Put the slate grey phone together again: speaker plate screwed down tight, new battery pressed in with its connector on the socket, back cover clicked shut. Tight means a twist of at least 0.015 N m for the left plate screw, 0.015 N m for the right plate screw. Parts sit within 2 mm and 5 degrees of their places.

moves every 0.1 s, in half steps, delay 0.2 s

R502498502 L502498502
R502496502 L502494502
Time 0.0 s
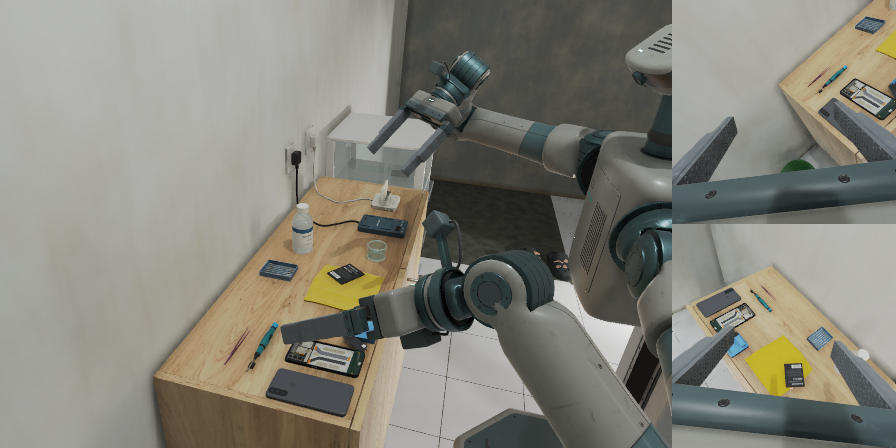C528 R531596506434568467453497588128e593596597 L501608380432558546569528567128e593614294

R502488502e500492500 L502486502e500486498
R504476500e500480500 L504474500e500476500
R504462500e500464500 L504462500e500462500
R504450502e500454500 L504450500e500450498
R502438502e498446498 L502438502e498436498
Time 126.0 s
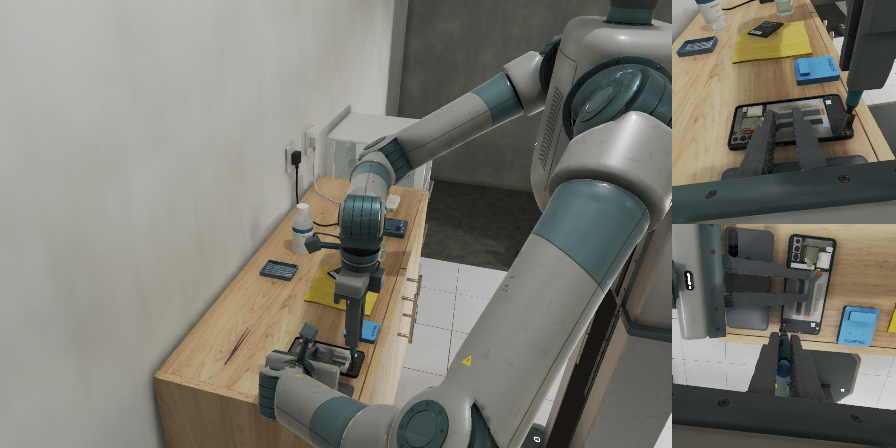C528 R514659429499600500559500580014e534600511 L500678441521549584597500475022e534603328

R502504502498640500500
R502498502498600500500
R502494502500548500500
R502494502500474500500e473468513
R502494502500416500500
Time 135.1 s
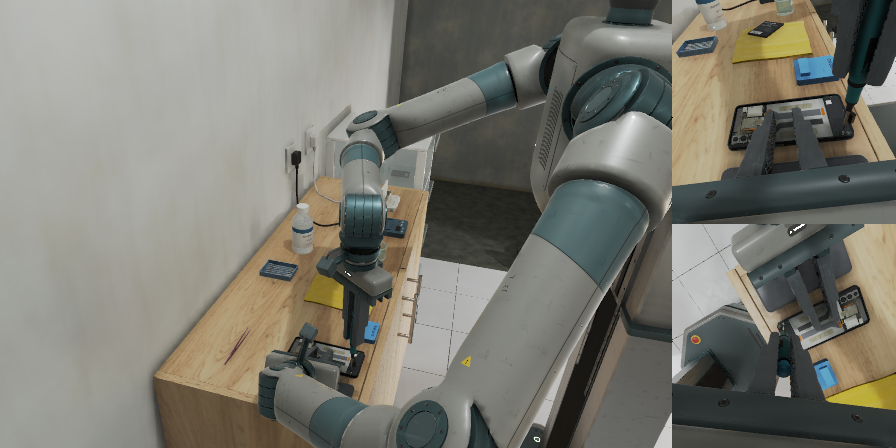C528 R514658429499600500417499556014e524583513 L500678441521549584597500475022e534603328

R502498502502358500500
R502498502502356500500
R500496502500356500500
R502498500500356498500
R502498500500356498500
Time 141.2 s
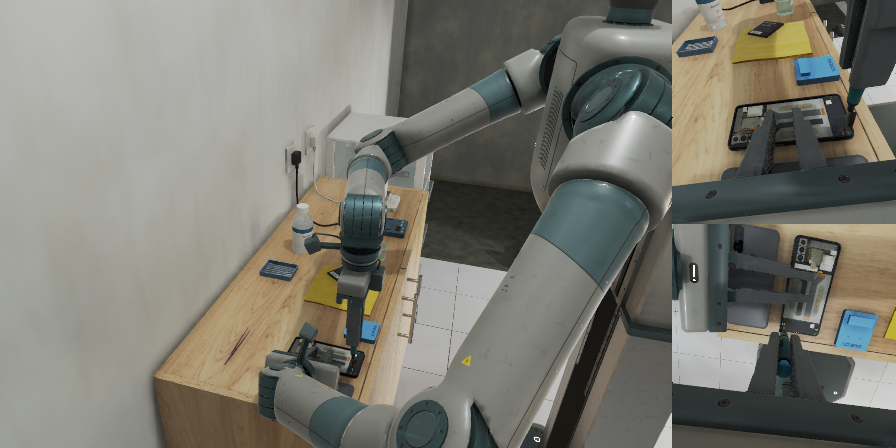C528 R515658429499600500494500600014e528590513 L500678441521549584597500475022e534603328

R502498502500360498500e480458500
R500498502500364500500
R502498502500364500500
R500498500500362500500
R502498500500358500500
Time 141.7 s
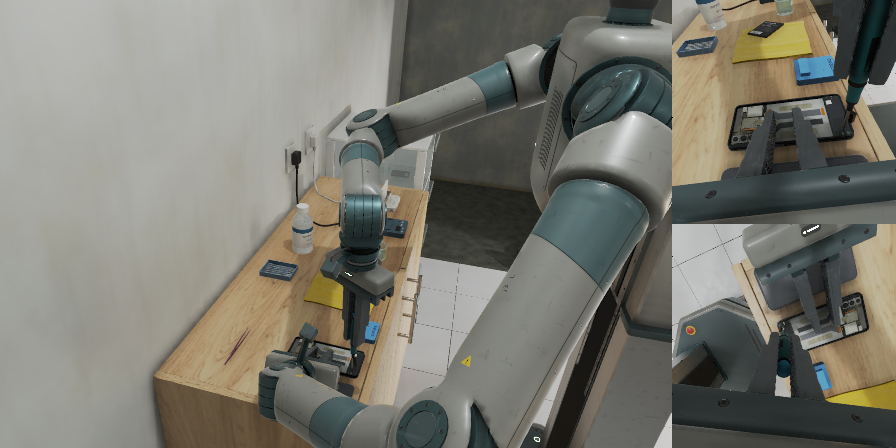C528 R514659429499600500412499548014e523580513 L500678441521549584597500475022e534603328

R502498500500358500500
R502496502500356500500
R502498502502356500500
R502498502502356500500
R502498500502356500500
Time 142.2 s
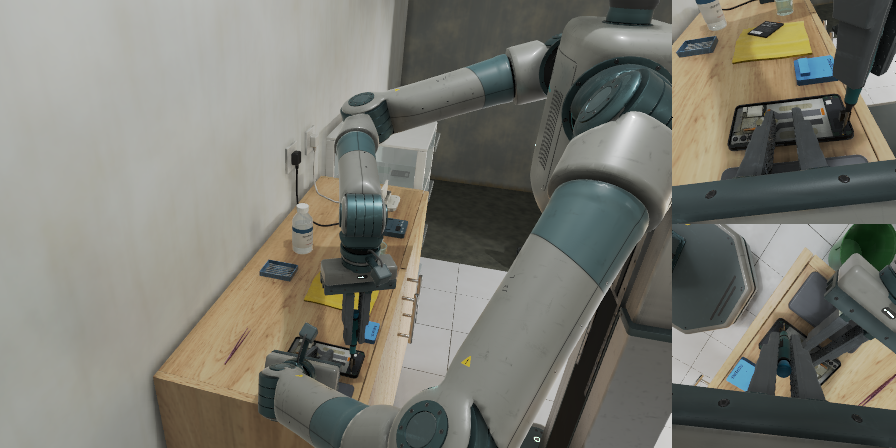C528 R514658429499600500414499449014e520571512 L500678441521549584597500475022e534603328

R500498502500358500500
R502498502500356498500
R502498500500356500500
R502498500502356500500
R502498500502356500500
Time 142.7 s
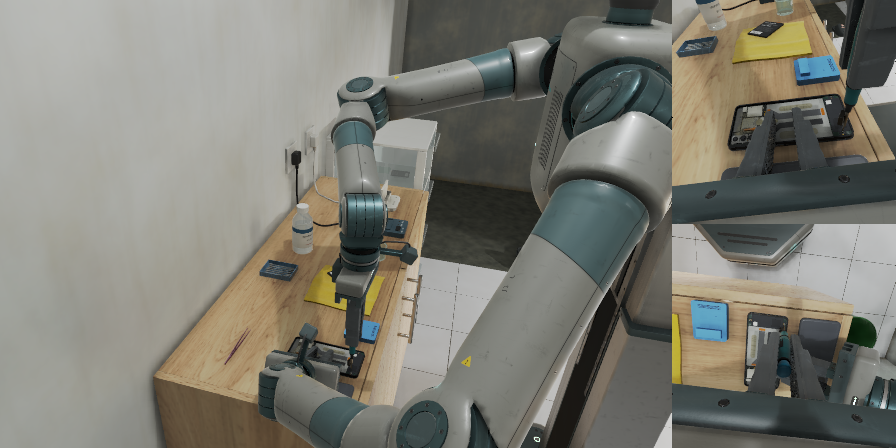C528 R514659429500600500491500400014e518563510 L500678441521549584597500475022e534603328

R502498502502356500500
R502498502500358500500
R502498502500360500500
R502498502500394500500
R502498502500438500500
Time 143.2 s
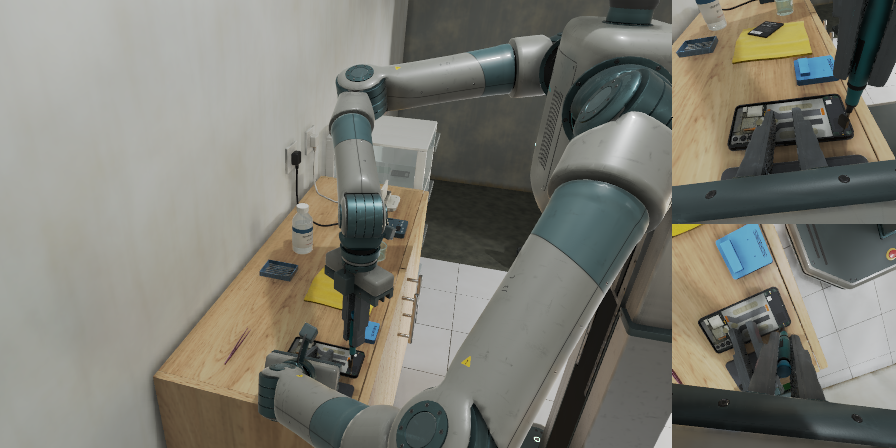C528 R515659429500600500587500450014e516557507 L500678441521549584597500475022e534603328

R502504502
R502508502
hold
hold
hold
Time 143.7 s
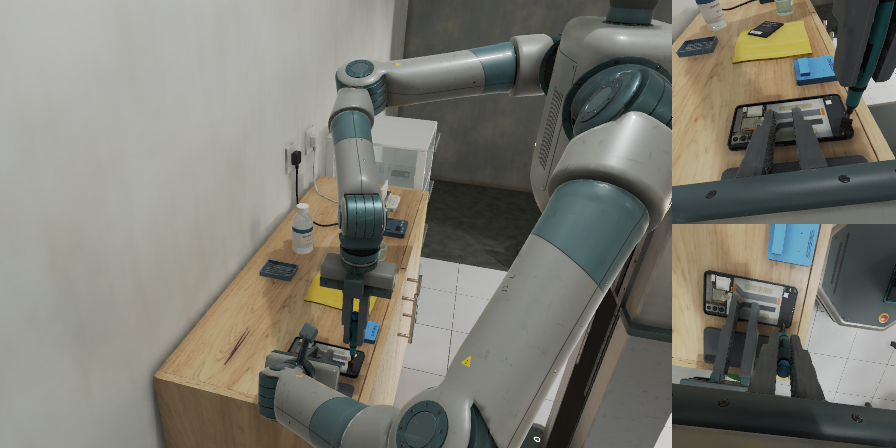C528 R515659429500600500597500476014e516556506 L500678441521549584597500475022e534603328

R502504502500546500500
R502504502500594500500
R502504502498630500500
R502504502498642500500
R500504502498644500500
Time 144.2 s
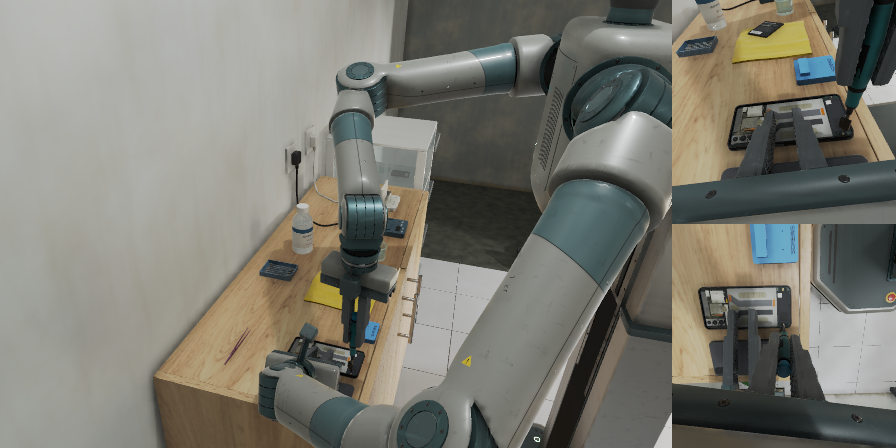C528 R515659429499600500580501440014e517558507 L500678441521549584597500475022e534603328

R500504502500646500500
R500504502498646500500
R500504502498646500500
R500504504498646500500
R500504502498646500500
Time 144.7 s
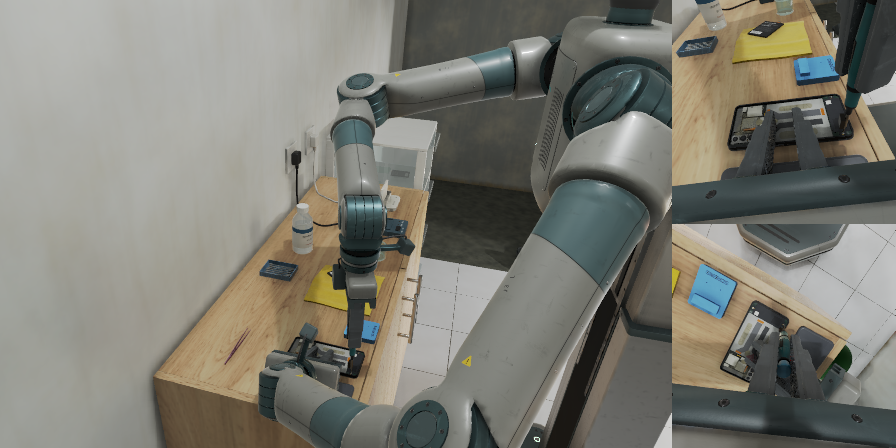C528 R515659429500600500489500401014e518565509 L500678441521549584597500475022e534603328

R502506504500646500500
R502506504500646500500
R502508504500648500500e517552510
R502510504500648500500e521558510
R502510504500646500500
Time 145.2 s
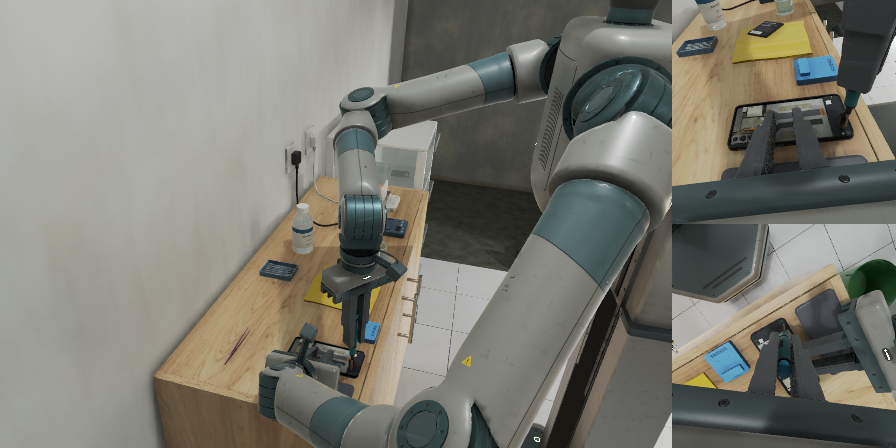C528 R514659429500600500405500470014e520573512 L500678441521549584597500475022e534603328

R502512504500646500500
R502512504500646500500
R502514504500648500500
R502514504500648500500
R502514504500646500500
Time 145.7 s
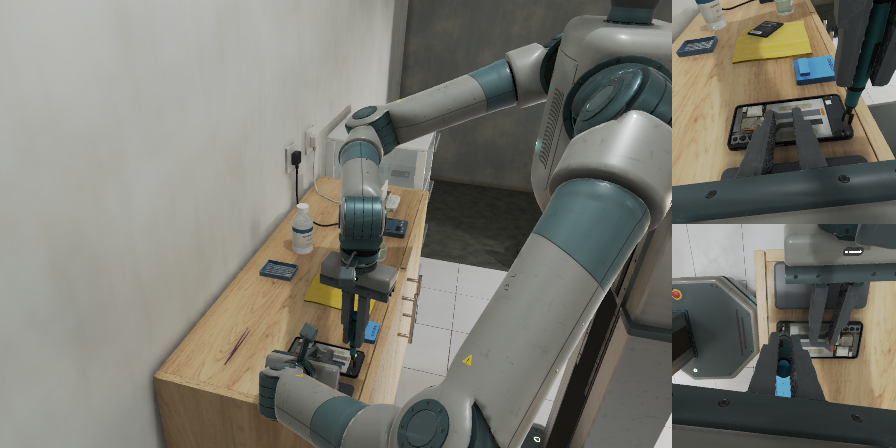C528 R514659429500600500420500559014e524583513 L500678441521550584597500475022e534603328

R504514504498646500500
R504514504498646500500
R504514504498648500500
R504514504500640500500
R502514504500600498500
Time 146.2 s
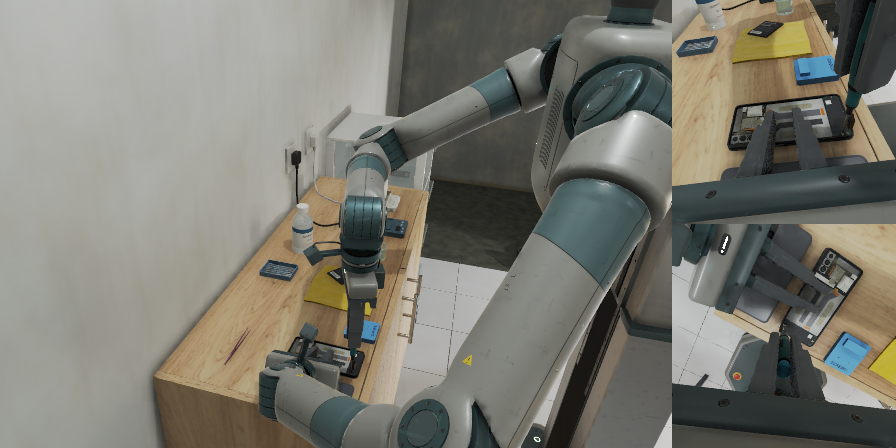C528 R514659429499600500511500599014e530595512 L500678441521550584597500475022e534603328

R502514504500556498500
hold
hold
R504514504
hold
